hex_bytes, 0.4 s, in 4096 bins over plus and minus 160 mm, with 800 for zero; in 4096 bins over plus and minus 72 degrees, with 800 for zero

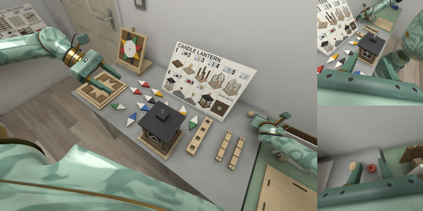R 547 601 346, 49 54 68, 81 0 -58, 46. L -165 336 344, 78 58 -23, -28 1 -96, 66. Base. Head 21 54. Camera 1446, 0 81 59, 100 0 0

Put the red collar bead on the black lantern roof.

7EF80282D8008008009467FB7FB801800800800674800800800800800
